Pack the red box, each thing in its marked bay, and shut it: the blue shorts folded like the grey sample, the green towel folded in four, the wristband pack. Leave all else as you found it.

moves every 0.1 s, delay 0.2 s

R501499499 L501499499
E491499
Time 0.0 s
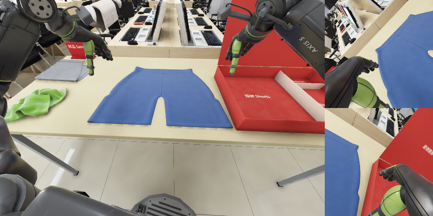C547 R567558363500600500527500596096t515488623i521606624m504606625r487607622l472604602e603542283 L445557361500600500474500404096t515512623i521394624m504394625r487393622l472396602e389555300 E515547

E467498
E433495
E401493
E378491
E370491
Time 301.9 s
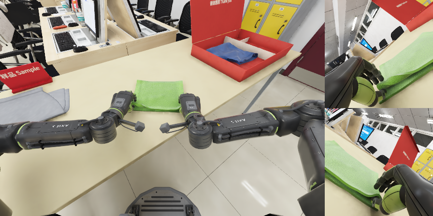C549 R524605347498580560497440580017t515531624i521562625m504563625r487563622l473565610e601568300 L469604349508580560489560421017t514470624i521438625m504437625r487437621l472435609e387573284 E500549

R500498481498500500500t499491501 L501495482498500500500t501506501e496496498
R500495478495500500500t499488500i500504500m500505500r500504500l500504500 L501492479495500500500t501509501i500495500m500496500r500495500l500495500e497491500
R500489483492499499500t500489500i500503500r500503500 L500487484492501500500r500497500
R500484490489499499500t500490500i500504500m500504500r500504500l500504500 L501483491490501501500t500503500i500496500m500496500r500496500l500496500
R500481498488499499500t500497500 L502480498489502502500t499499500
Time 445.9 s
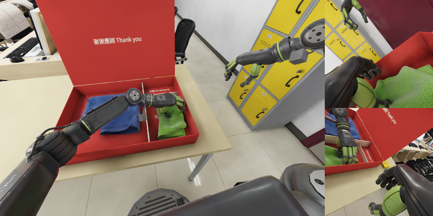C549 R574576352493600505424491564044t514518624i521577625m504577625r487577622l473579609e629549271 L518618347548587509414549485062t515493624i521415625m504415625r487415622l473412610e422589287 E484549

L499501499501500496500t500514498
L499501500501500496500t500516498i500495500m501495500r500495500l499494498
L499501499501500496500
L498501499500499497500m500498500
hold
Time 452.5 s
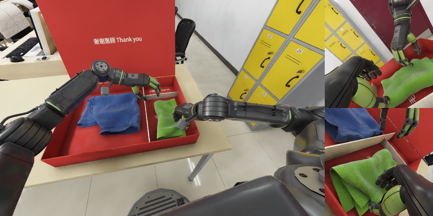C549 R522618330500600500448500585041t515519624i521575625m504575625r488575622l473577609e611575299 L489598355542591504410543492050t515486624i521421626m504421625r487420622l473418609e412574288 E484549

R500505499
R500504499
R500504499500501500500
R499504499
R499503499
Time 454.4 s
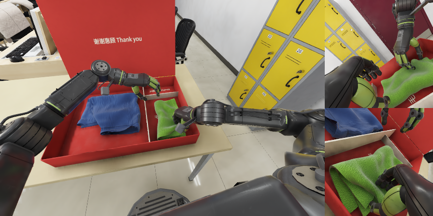C549 R522623331499600501450499587039t515520624i521574625m504574625r488574622l473576609e611577298 L489598355542591504410543492050t515486624i521421626m504421625r487420622l473418609e412574288 E484549

Ri500499500m500499500r500499500l501500500
R500500498501500500500
hold
Rt500501500i500499500
R499499499t500504500i500497500r500495500l499494500
R499499499500501500500t500508499i500495499m500498500
Rt500509499i500495499m500497500r500495500
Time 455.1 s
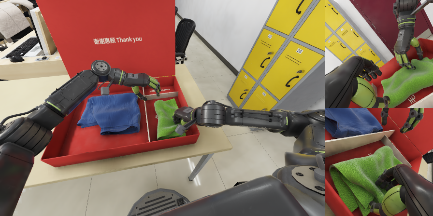C549 R522623330499600503450497587038t515520624i521574625m504574625r488573622l473576609e611577298 L489598355542591504410543492050t515486624i521421626m504421625r487420622l473418609e412574288 E484549

R500500499501500501500t500506499i500496499r500497500l500497500
Rt500501500i500498500r500499500l500499500
Rt500496500i500501500m500501500r500503500l500503500
Rt499493501i500503501r500505500l500505500
hold
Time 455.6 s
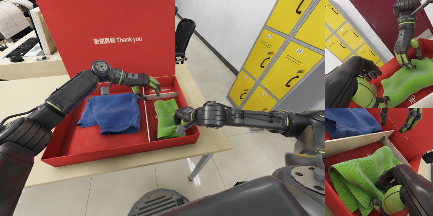C549 R522623331498600504451496587026t516529623i521569625m504571625r488567622l472569609e612577297 L489598355542591504410543492050t515486624i521421626m504421625r487420622l473418609e412574288 E484549

R499499499501501500500
Ri500502500r500501500l500501500
hold
hold
hold
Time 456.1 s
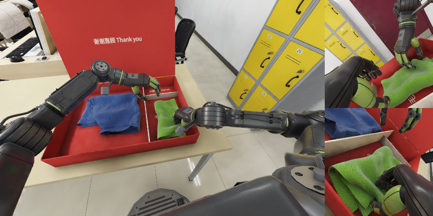C549 R522623331498600504451495587034t515522624i521571625m504572625r488572622l472574609e612577297 L489598355542591504410542492050t515486624i521421626m504421625r487420622l473418609e412574288 E484549

R499500499501500500500
hold
Rt500501500r500498500l500498500
Ri500500501m500499500r500499500l500499500
R500499499501500501500
Rm500499501
Ri500501500
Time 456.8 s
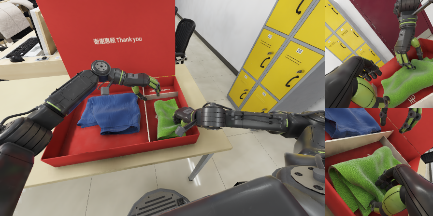C549 R522623331498600505451494587034t515522624i521572625m504572625r488571622l473573609e612578297 L489598355542591504410543492050t515486624i521421626m504421625r487420622l473418609e412574288 E484549

hold
Ri500501499
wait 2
Rm500499499
R499499499500501500500i501500500
hold
R499499499501500500500i500501501r500497500l500497500
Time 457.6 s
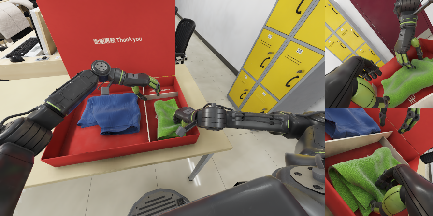C549 R522623331497600506452493587034t515523624i521571625m504571625r488571622l473573609e612577297 L489598355542591504410543492050t515486624i521421626m504421625r487420622l473418609e412574288 E484549

Rt501505499i499499500m500499500r500495500l500495500
Rt501510498i499497499m500498499
hold
R500500499501501500500t500505499i500498500m500498500r500499500
Rt500501500r500499500l500499500
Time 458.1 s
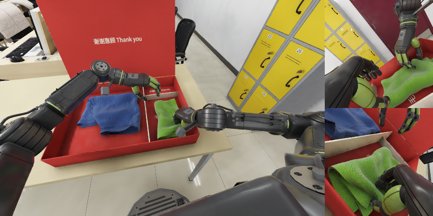C549 R522623331497600507452492587028t515527624i521570625m504570625r488567622l473569609e612578297 L489598355542591504410543492050t515486624i521421626m504421625r487420622l473418609e412574288 E484549

Rt500498501
Rm500498500r500498500l500498500
R499499499500500501500t500498501
Rt500498500i500500501m500499500r500501500l499500500
R500499499501500500500t500496500i500501500m500501500r500504500l500503500
Rt500495501i500501500r500505500l500505500
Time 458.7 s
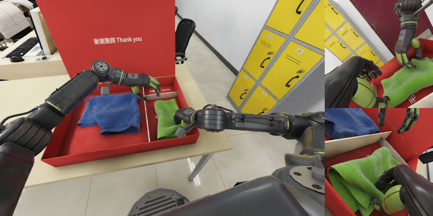C549 R522623331496600508453491588024t515529624i521568625m504569625r488565622l473567609e612578296 L489598355542591504410543492050t515486624i521421626m504421625r487420622l473418609e412574288 E484549

hold
R499499499r500502500
Rt500501500r500497500l500497500
R499499499501500501500t500506499i500498500m500499500r500495500l500495500
Rt501512497i500495499m500497499
R499499500t502522493i500490497m500494498
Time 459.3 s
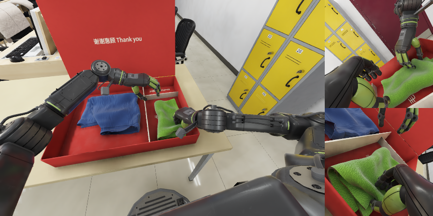C549 R522623331496600509453491588030t515524625i521569625m504569625r488569622l473571609e612578296 L489598355542591504410543492050t515486624i521421626m504421625r487420622l473418609e412574288 E484549

Rt503530488i500484495m500491497r500499500l500499500
R499499501t503527488i500485495m500491497r500498500l500498500
R499499501i499487496m500493498l500497500
R498498500t502519490i499485495m500493498r500497500l500497500
R498498500t502520490i499484495r500497500l500497500
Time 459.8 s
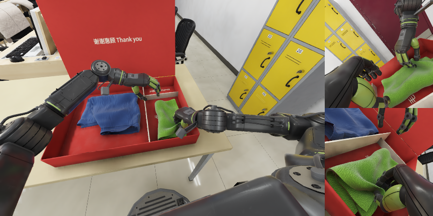C549 R522623331495599509453489588003t517545619i521562623m504563623r488564622l473566609e612578296 L489598355542591504410543492050t515486624i521421626m504421625r487420622l473418609e412574288 E484549

R499498500i499483494m501493498r500497500
R499498500t503521489i499482494m501492498r500497500l500498500
Rl500498500
Rt503522488m500492497
Ri500481493m500491497r500499500l500498500
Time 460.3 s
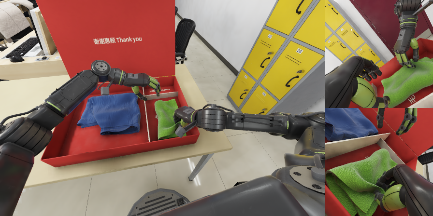C549 R521623332495599509453489588002t516545620i520563624m504562624r488560622l473562609e612578297 L489598355542591504410543492050t515486624i521421626m504421625r487420622l473418609e412574288 E484549

Rt503523488r500499500
hold
Ri499480493r500498500l500499500
Rt503524487m501491496l500499500
hold
Ri498480492m500490496r500499500l500499500
R499498499499501499500t503525486
R499496500497501498500i499479492
R499495501496500497500
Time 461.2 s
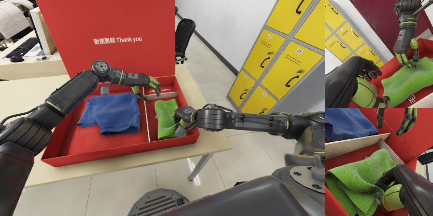C549 R521623332495599509453490588001t516544621i520562625m504560625r488556622l473558609e612578297 L489598355542591504410543492050t515486624i521421626m504421625r487420622l473418609e412574288 E484549

R499494501494500497500l500499500
R498493501493500496500t503526486r500499500
R498492501492500495500
R498493500492500495500
R498494500492500496500i499478492m501490496
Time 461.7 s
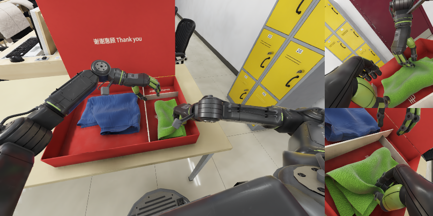C549 R521620332501600499453502588001t517544621i521562625m503559625r488555622l473557609e609578301 L489598355542591504410542492050t515486624i521421626m504421625r487420622l473418609e412574288 E484549

R499494500491500496500
R498494500491500495500t503527485l499499500
R498495500492500495500i499478491m501490496r500499500
R498495500492500495500t503528485l500499500
R498495501492500495500l500499500e489495511
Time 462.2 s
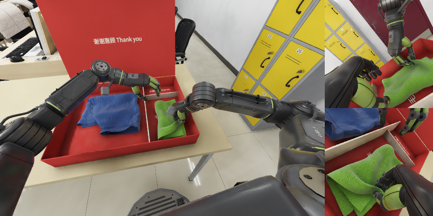C549 R521617332510598482454520587001t517544621i521561626m504559625r488555622l472557609e603577307 L489598355542591504410542492050t515486624i521421626m504421625r487420622l473418609e412574288 E484549

R498496501491500496500m501490496r500499500
R499497500491500496500t503529484
R499498500492500495500
R498498500493500496500
R498498500494500496500i499477491m500489495l500499500
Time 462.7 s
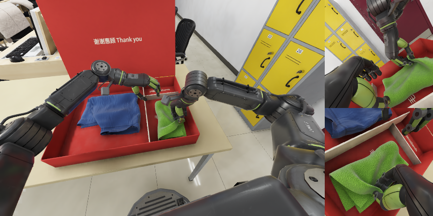C549 R521616332517593467457538582001t517544622i521561626m504558625r488553622l472556609e597575312 L489598355542591504410542492050t515486624i521421626m504421625r487420622l473418609e412574288 E484549

R499498499496500497500
R499499499497500498500
Rt503528484i492481492r500499500l500499500 L500498498
Rm501488495
hold
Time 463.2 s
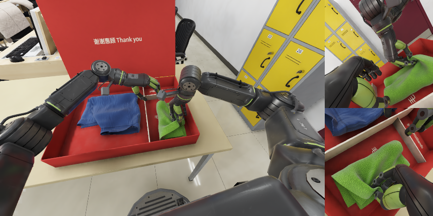C549 R521616332522588459459547578000t516546621i529557625m504559625r488553622l472555609e593575315 L489598355542591504410543492050t515486624i521421626m504421625r487420622l473418609e412574288 E484549

Ri498479491r500499500
hold
hold
Rt505527485
R500499499
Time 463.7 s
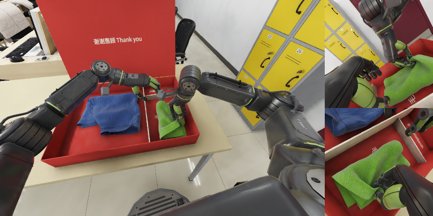C549 R520616332522588458459547578000t514546621i524558626m503559626r488552622l472554609e593575315 L489598354542591504410543492050t515486624i521421626m504421625r487420622l473418609e412574288 E484549

R500500499
R500503498t505528484
R500505497l500499500
R501506497500501501500
R501507497m501487494
R501507497
R500505497
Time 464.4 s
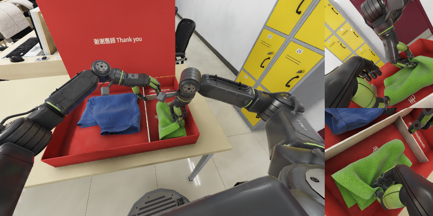C549 R521617332522588458459547578000t515546621i525559626m503559626r488552622l472553609e594576314 L489598354542591504410543492050t515486624i521421626m504421625r487420622l473418609e412574288 E484549

hold
Rr500499500
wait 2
R500500498t504526486m501489495
R500500497t502514494i496487495m501494497r500504500l500504500
R501499496500501499500t500495501i497497499m501500499r500508500l500507500
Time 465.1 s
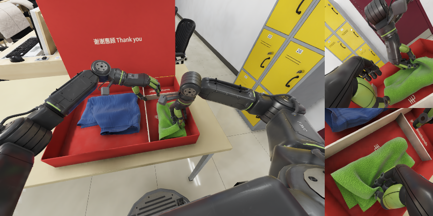C549 R521620331521588458459547578000t515547621i525559626m503558626r488551622l473553609e594577313 L489598354542591504410543492050t515486624i521421626m504421625r487420622l473418609e412574288 E484549

R501499496t500486503i497502500m501504500r500510500
R500499496t500482503i497504499m501505499r500509500l500509500
R500499496t501485502i497504499m501505499
R501498496i498505500m500504500r500505500l500507500
R501498496t500496500i500505500m500504500r500505500l500505500
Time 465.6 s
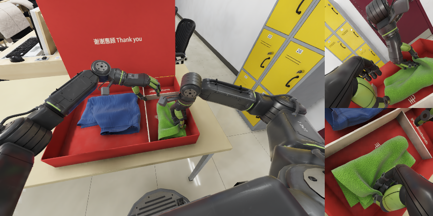C549 R522620330522588458460547579011t515535624i522561626m504561625r488561622l473561609e595577313 L489598354542591504410543492050t515486624i521421626m504421625r487420622l473418609e412574288 E484549

R500498496t500499500
R500498497m500502500
hold
hold
R499499498
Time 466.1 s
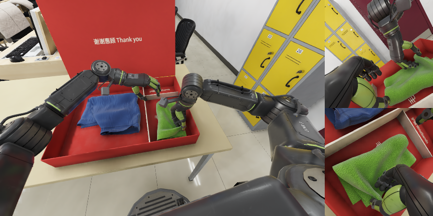C549 R522620328522588458460547579025t515526625i521567625m504567625r488567622l473569609e595577312 L489598354542591504410543492050t515486624i521421626m504421625r487420622l473418609e412574288 E484549

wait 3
R500499499t500505499i500499500r500495500l500496500
R500499499500501500500t501515496i500494498m500497499
Rt502527491i500487497m500494498
R500500498501501500500t504533485i499483494m500491497l500498500
R500500498501501500500t503524488i499486495m500492497r500498500l500498500
R500499499500502500500t503522489i499485495m500492498r500497500l500497500
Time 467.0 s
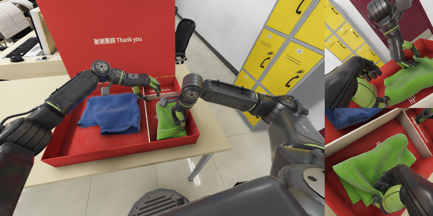C549 R522620328521588458461547579007t516541621i521561624m504564624r488563622l473565609e596577312 L489598354542591504410543492050t515486624i521421626m504421625r487420622l473418609e412574288 E484549

R500499499
R501500499500501500500t504523488i500483494m501491498r500497500l500497500
R500500498500501500500t504524487i500482494m501491497r500497500l500497500
R500499498m501490497
R500499499500501500500t503525486i499482493m500490496r500498500l500498500
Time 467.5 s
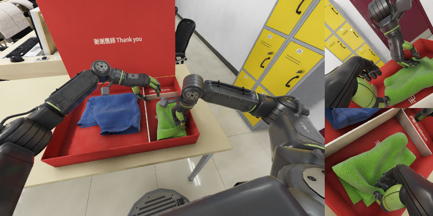C549 R523621328520588458463547580002t516544621i520561624m504562624r488560622l473562609e596577312 L489598354542591504410543492050t515486624i521421626m504421625r487420622l473418609e412574288 E484549

Rt503526486i499481493m500490496r500498500l500498500
Rm500490496
hold
Rt503527485i498481492m501489496r500499500l500499500
Rr500499500
Rt503528485l499499500
Ri498480492m501489495r500499500
Rl500499500
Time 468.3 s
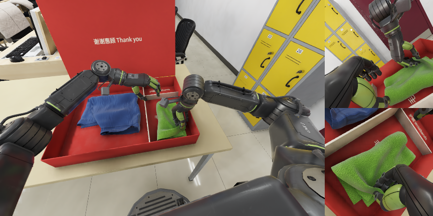C549 R523621328519588457464547581001t516544621i522560625m504560625r488555622l473557609e596577312 L489598354542591504410543492050t515486624i521421626m504421625r487420622l473418609e412574288 E484549

R499497498m501488495r500499500l500499500
R499495498499500499500
R500493499498500499500
R500493499497500499500i501479491
R500494498498500499500t505528484
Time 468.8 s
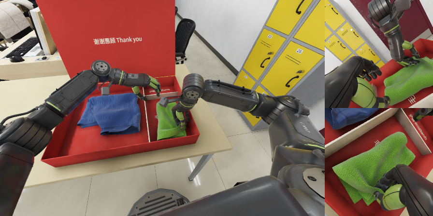C549 R523620328520588456464548580001t515544622i519560625m504560625r488554622l472556609e596577312 L489598354542591504410543492050t515486624i521421626m504421625r487420622l473418609e412574288 E484549

R499495498498500499500
R499496499
hold
hold
hold
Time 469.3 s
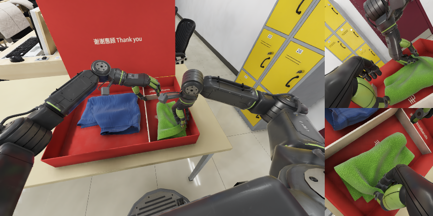C549 R523617327521586453465551578001t515544622i517560625m504560625r488554622l472556609e595576313 L489598354542591504410543492050t515486624i521421626m504421625r487420622l473418609e412574288 E484549

R500499498t504523489i503483493m500490496
R500499498500500499500t503520491i503484494m500491496
R500499498t502513495i502487496m500493498r500501500l500501500
R499499498t499499500i500495499m500498499r500505500l500505500
Rt498490502i500500499m500501500r500507500l500507500
R500499498t498489502i500501499m500502499r500506500l500506500
R500499498t498490502
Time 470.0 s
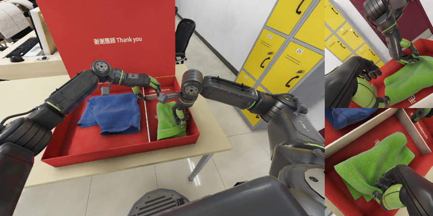C549 R523617327521586453465552578002t517543622i521560626m504559626r488555622l472557609e595576313 L489598354542591504410543492050t515486624i521421626m504421625r487420622l473418609e412574288 E484549

Rt499496501m500501500
Rt500499500
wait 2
R500499498t500501500
R500499497r500501500
R500500496
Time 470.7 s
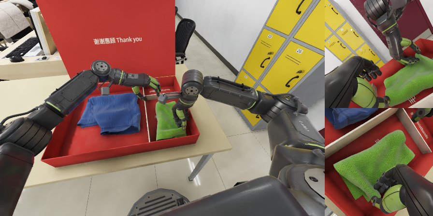C549 R523617327521586453465552578014t515532624i521561625m504561625r488561622l473563609e595576313 L489598354542591504410543492050t515486624i521421626m504421625r487420622l473418609e412574288 E484549

R500500495500499500500
R501500494t500499500
R501499494m500501500l500501500
R501499495
R501500495i500501500r500501500l500501500
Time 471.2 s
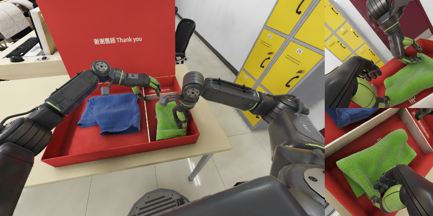C549 R524618325522586453464552578014t515532624i521561625m504561625r488562622l473563609e596576313 L489598354542591504410543492050t515486624i521421626m504421625r487420622l473418609e412574288 E484549

R501500495
R501500494t500499500
R501500494
R501499495
R500499496
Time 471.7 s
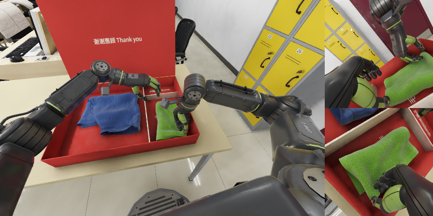C549 R524618322522586453464552578016t515531624i521562625m504562625r488563622l473565609e597577312 L489598354542591504410543492050t515486624i521421626m504421625r487420622l473418609e412574288 E484549

R500499497
hold
hold
hold
R499494499i500501500m500501500l500501500
R498489499501500501500t500499500m500502500r500501500l500502500
